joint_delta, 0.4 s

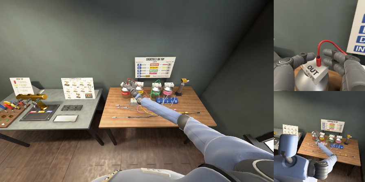R joints 38 19 -62 77 21 -20 136, 1048 38 246, 94 32 -13, 32 -95 -7, 22, tips 0 -24 167, 15 19 169, -15 22 167. Torso joints 932. Base. Camera 139 -11 971, 72 -5 -70, -8 -100 0

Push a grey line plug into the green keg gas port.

R478545498582510465491545t500478506i500525505m500522508 B500500500
